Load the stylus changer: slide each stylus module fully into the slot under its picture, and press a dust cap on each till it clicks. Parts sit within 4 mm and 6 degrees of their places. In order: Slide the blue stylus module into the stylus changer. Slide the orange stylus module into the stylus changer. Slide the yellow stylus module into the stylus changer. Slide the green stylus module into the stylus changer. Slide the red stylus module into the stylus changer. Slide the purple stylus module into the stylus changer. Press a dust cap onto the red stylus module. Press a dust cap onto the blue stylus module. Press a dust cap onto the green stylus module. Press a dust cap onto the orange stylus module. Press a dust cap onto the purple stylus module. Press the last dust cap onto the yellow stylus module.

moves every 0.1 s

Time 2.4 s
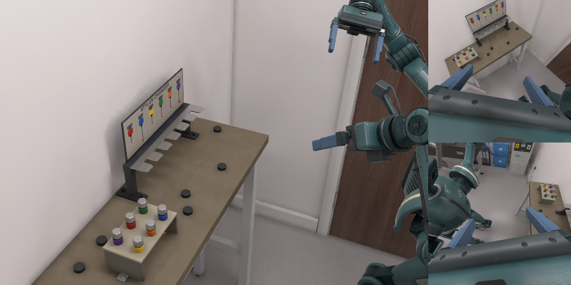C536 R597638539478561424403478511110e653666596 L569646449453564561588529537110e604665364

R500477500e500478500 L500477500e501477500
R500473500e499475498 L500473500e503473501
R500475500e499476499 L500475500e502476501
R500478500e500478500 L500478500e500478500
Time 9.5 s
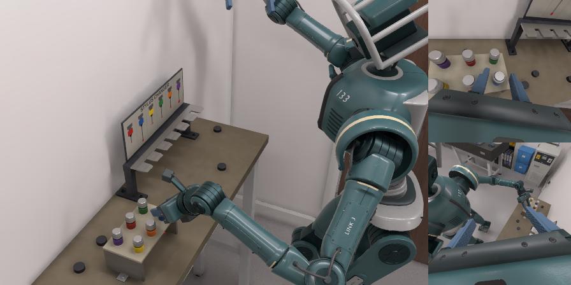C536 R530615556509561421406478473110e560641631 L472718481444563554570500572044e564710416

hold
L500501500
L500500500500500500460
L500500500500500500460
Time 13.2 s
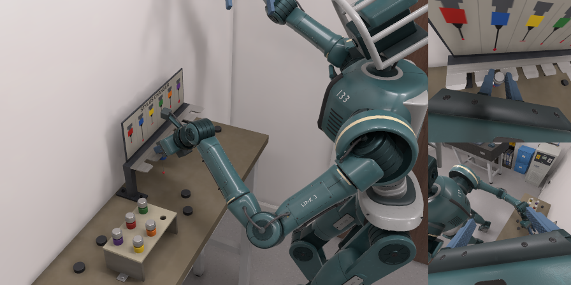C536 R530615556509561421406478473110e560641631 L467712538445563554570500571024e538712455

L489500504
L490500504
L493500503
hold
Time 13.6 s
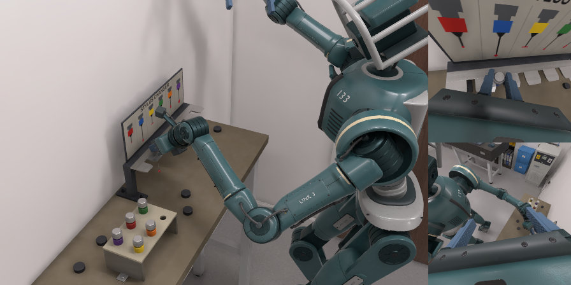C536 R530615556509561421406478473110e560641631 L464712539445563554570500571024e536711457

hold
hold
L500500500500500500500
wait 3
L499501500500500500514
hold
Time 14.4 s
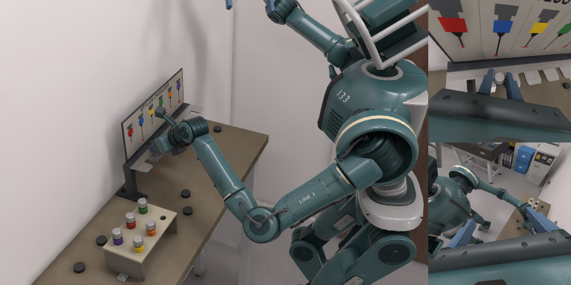C536 R530615556509561421406478473110e560641631 L463712539445564554570500571027e536711457

hold
hold
L503497498500500500506
L508489491501500501500
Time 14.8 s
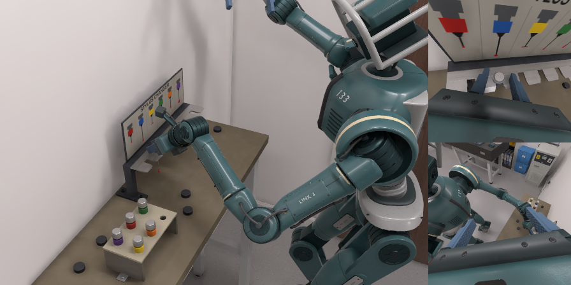C536 R530615556509561421406478473110e560641631 L464711539445563554570500571044e536711457

L511485480
L510488467500502500500
L506494457500504500500
L503500450500506500500
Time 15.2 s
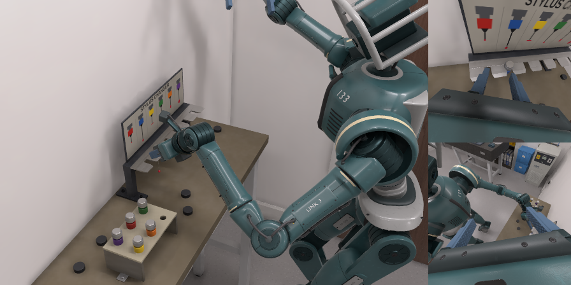C536 R530615556509561421406478473110e560641631 L468707524447563557573500568044e539710445

L502503447500506500500
L502503445500506500500
L502504445500506499500
L501504445500505500500e522495469
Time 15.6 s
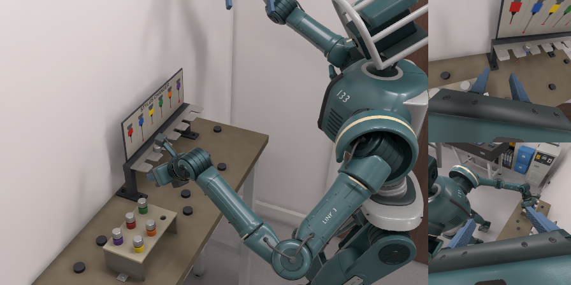C536 R530615556509561421406478473110e560641631 L469708500452563561579500562044e548708428

L501504446500505500500e521495473
L501504446500506500500
L501504445500506500500
L502504445500506500500
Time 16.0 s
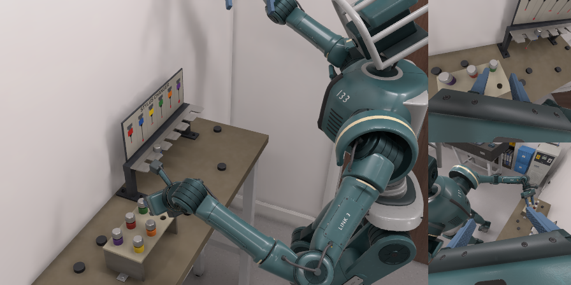C536 R530615556509561421406478473110e560641631 L469710480456563565583500556044e557705417

L502504450500505500500
L501503462500504500500
L500502475
L500501488500501499500
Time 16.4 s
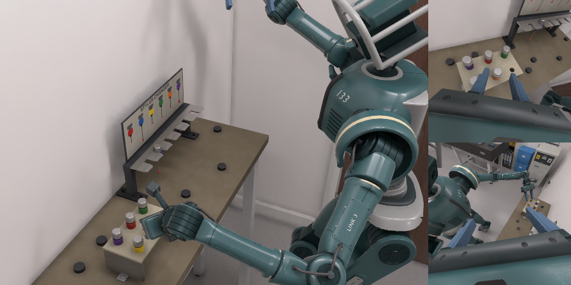C536 R530615556509561421406478473110e560641631 L470711462460562567586500551044e561702412

hold
hold
L500501501
hold
hold
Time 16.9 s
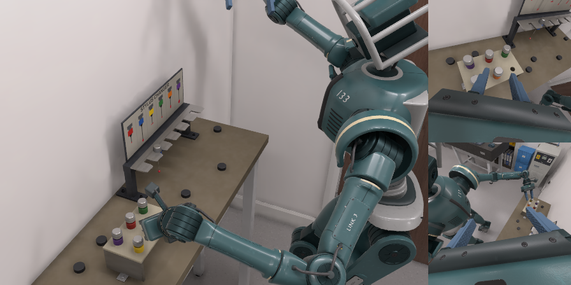C536 R530615556509561421406478473110e560641631 L470711462461562567586500551044e561702412

L498506504
L495512508
L493515510
L493513509
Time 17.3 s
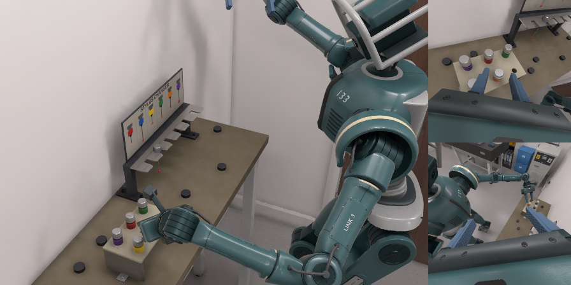C536 R530615556509561421406478473110e560641631 L468716465461562568586499551044e560704414

L494510509
L495508508
L497505505
L499502502
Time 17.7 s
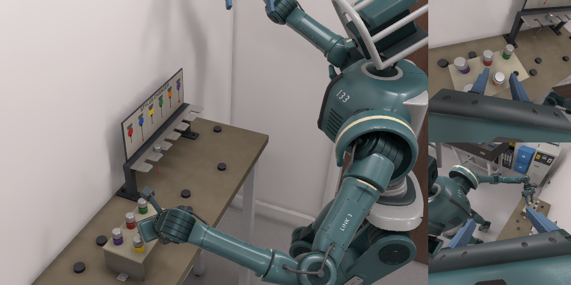C536 R530615556509561421406478473110e560641631 L466719468461562567586500551044e558705416

hold
L500500500499500500460
L500500500499500500460
L500499500500500500460
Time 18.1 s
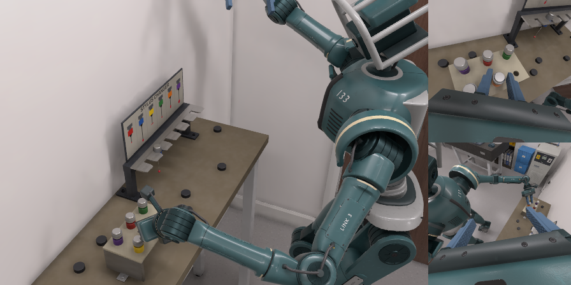C536 R530615556509561421406478473110e560641631 L466719468461563567586500551027e558705416

hold
hold
hold
hold
L500491500
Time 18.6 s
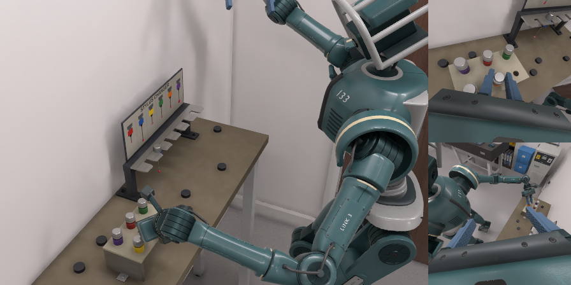C536 R530615556509561421406478473110e560641631 L466718468461563567586500551024e558705416

L500479500
L500469500e493492500
L500465500
L501464503
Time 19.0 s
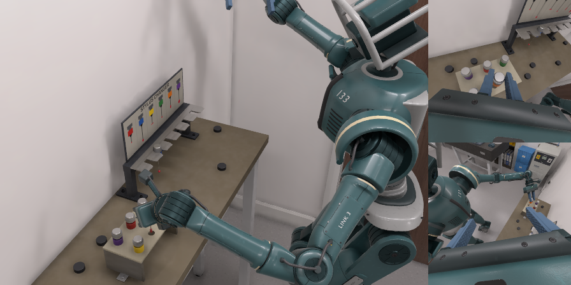C536 R530615556509561421406478473110e560641631 L466707468461563567586500551024e555702416

L502465508
L506476523
L510491540
L512503550
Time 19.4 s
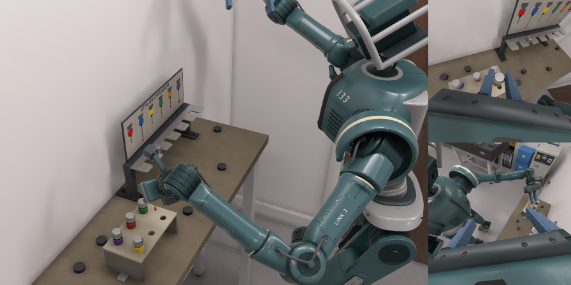C536 R530615556509561421406478473110e560641631 L469698480461563567586500551024e552699417

L512507552
L513508552e492514518
L513507552
L513508552
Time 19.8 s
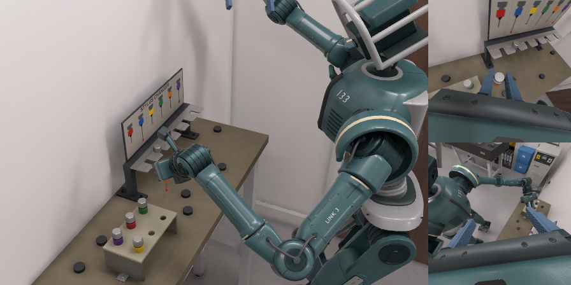C536 R530615556509561421406478473110e560641631 L475701503461563567586500551024e548704425

L513507552
L514508552
L514508551
L513508551
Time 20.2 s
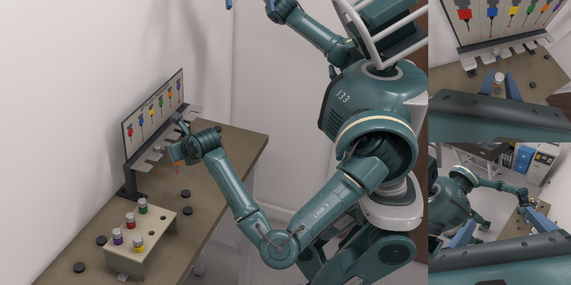C536 R530615556509561421406478473110e560641631 L480704525461563567586500551024e543708435

L513507552
L514508552e491510537
L514508551501500500500
L514508551
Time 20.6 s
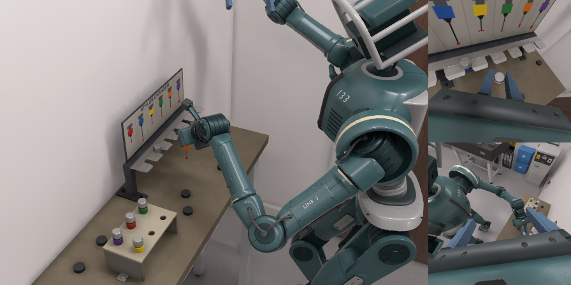C536 R530615556509561421406478473110e560641631 L486708547461562568586499550024e539712451

L513507551
L513508551
L513508550
L511506542
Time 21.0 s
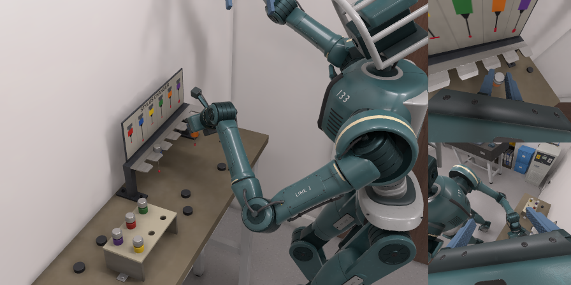C536 R530615556509561421406478473110e560641631 L491711568461562568586499550024e536713467

L508504531
L505502516
L502501505
hold
hold
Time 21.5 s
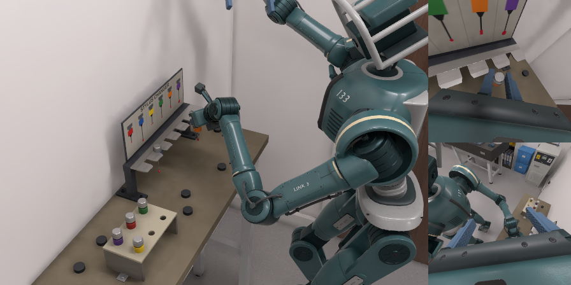C536 R530615556509561421406478473110e560641631 L493712574461562568586499551024e536713474

L495500502
L490499504
L488499504
L489499504
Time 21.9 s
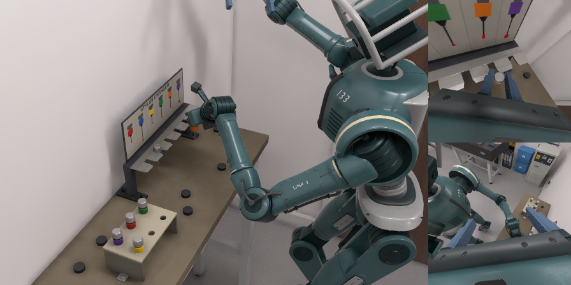C536 R530615556509561421406478473110e560641631 L490712576461562568586499550024e535712476

L489499505
L489500505
L490500504
L490500504
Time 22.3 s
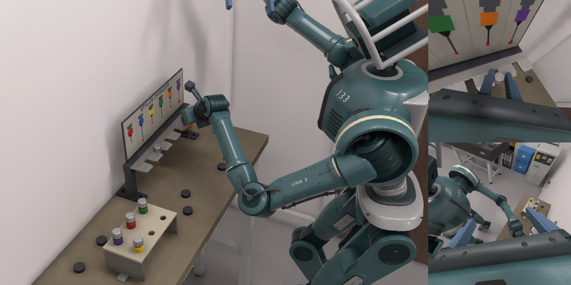C536 R530615556509561421406478473110e560641631 L486712577461562568586499551024e534710478

L490500504
L490500504
hold
hold
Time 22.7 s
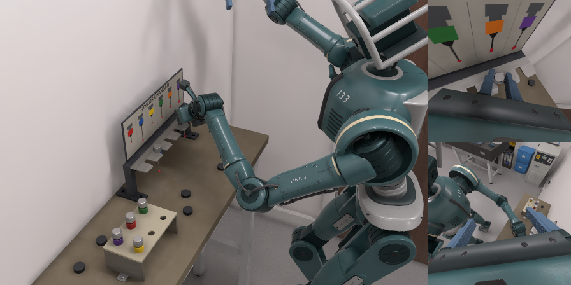C536 R530615556509561421406478473110e560641631 L482712579461562568586499550024e533708480

hold
L499500500500500501514
hold
L499500500500500500500
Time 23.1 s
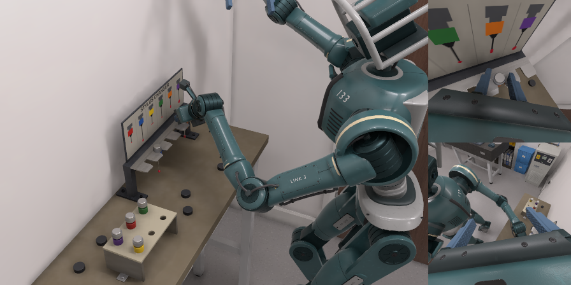C536 R530615556509561421406478473110e560641631 L481711579461562568586500550036e533708480

hold
L501499499500500500506
L505493491
L507486480
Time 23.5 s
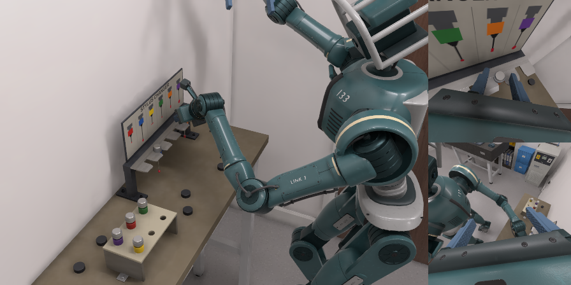C536 R530615556509561421406478473110e560641631 L482710578461562568586500550044e533708479

L505487467500499500500e501505476
L499492456
L494498449500498500500
L491501445500498500500
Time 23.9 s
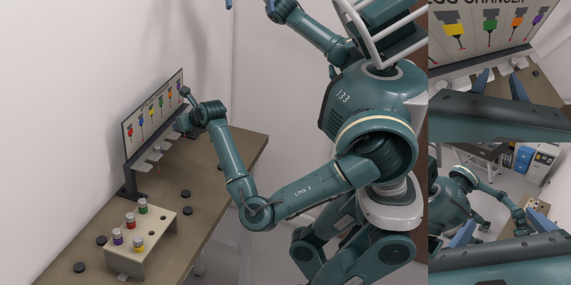C536 R530615556509561421406478473110e560641631 L482707557459562567585500553044e534710465

L491502443500498500500
L490502443500498500500
L490503443501498500500
L490503443501498500500
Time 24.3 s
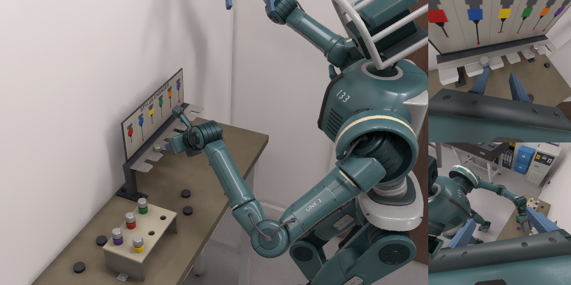C536 R530615556509561421406478473110e560641631 L478708533457561566584499555044e540711446

L491503443500497500500e519500462
L491502444
L490503443500498500500
L490502443500497500500
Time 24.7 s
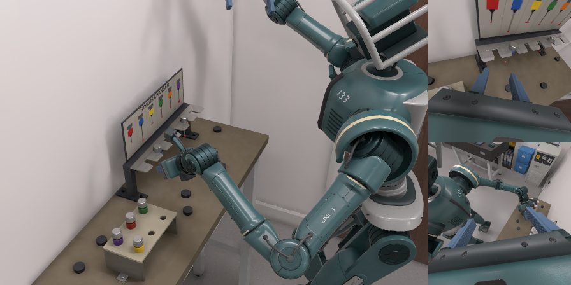C536 R530615556509561421406478473110e560641631 L474709509454561565581500558044e548710430

L491502443500497501500
L491502443500498501500
L490503443500498500500
L490503443500498500500
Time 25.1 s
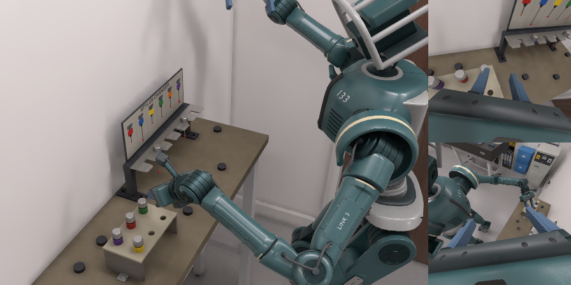C536 R530615556509561421406478473110e560641631 L471710487452561563580500560044e557705417

L491503443500497500500e516493483
L491502443
L491502444500498500500
L491502446500498500500
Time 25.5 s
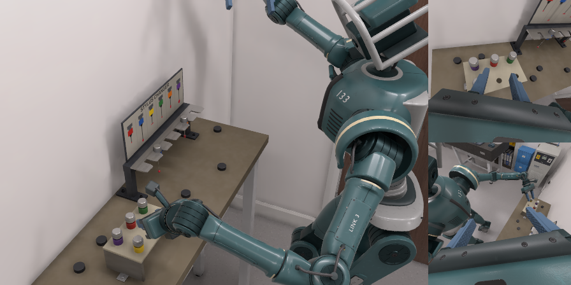C536 R530615556509561421406478473110e560641631 L467710463450560562578500563044e563702411

L493503456500498500500
L495502469500498500500
L497501484
hold
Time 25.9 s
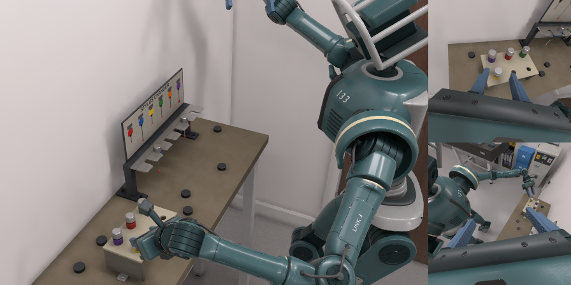C536 R530615556509561421406478473110e560641631 L464711449448560561576500565044e565700409

hold
L500500500
L499501500
L496507504
L493513508
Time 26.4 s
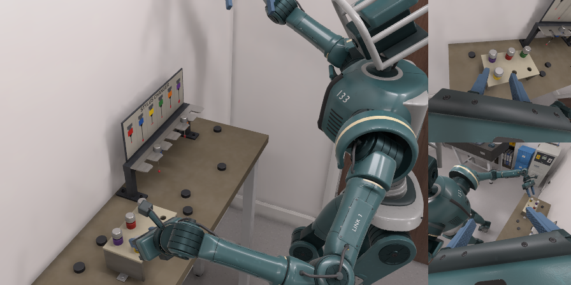C536 R530615556509561421406478473110e560641631 L464712449448560561576500565044e564700409

L492514509
L492512509
L493509508
L494507507
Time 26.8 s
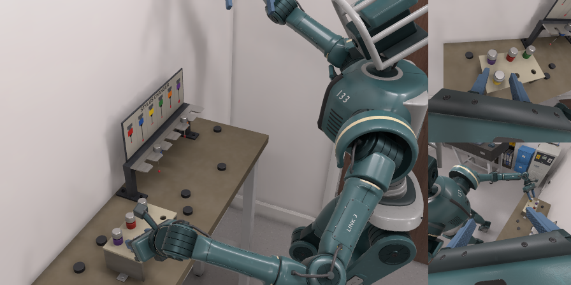C536 R530615556509561421406478473110e560641631 L460717453448560561576500565044e561703412

L497504504
hold
hold
L500500500500500500460
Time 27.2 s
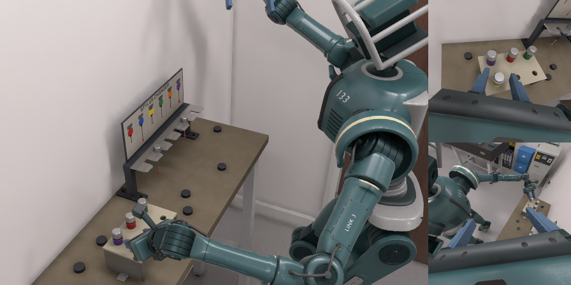C536 R530615556509561421406478473110e560641631 L459718454448560561576500565044e561703413

L500500500500500500460
L500500500500500500460
L500500500500500500467
hold
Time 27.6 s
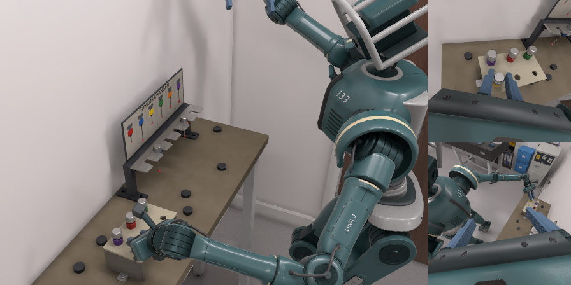C536 R530615556509561421406478473110e560641631 L459718454448560561576500565025e561703413

hold
L500498500
L500489500
L500477500
L500468500
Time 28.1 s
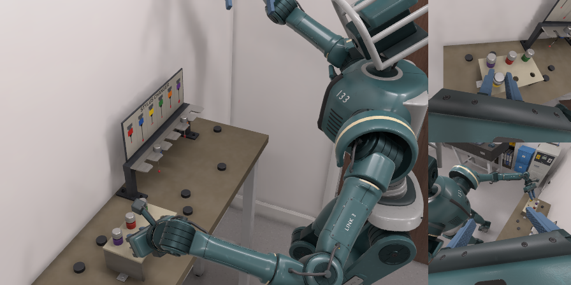C536 R530615556509561421406478473110e560641631 L459714454448560561576500565025e560702413

L500465500
L501463503
L503465509
L510475525e496498502
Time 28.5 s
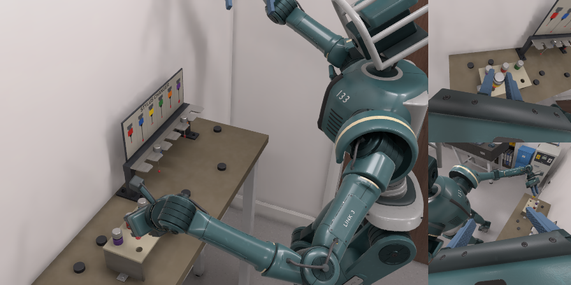C536 R530615556509561421406478473110e560641631 L460699456448560561576500565025e557696412

L516487540
L519495548
L520498550
L520500551
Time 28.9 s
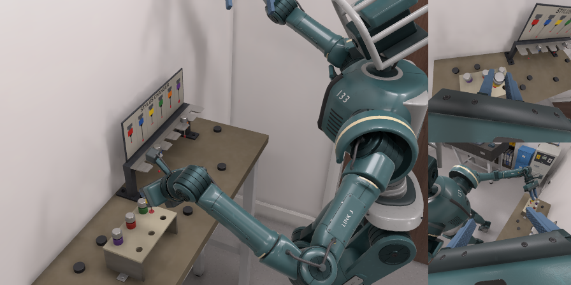C536 R530615556509561421406478473110e560641631 L468695475448560560576500565025e556698413

L519501551
L517503551
L515505551
L512508552
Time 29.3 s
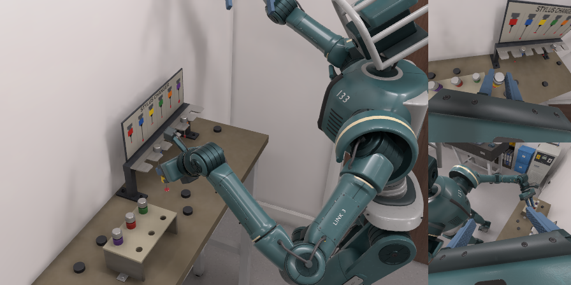C536 R530615556509561421406478473110e560641631 L475697497448560561576500565025e551702419

L510511552
L508513552e485517532
L507515551
L506517551
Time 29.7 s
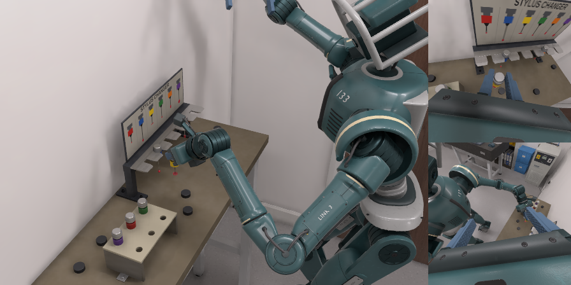C536 R530615556509561421406478473110e560641631 L478701516448560561576500565025e544708433

L504517551
L504517550
L504516548
L504513539
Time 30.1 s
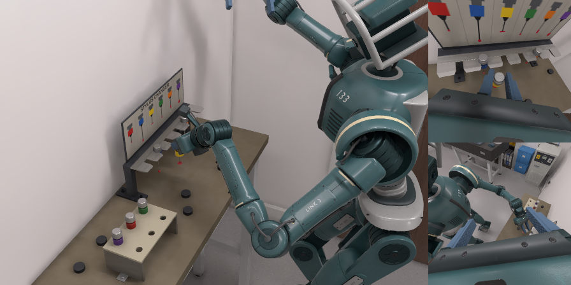C536 R530615556509561421406478473110e560641631 L480708538448560561576500565025e540713448

L503509528
L502505514
hold
hold
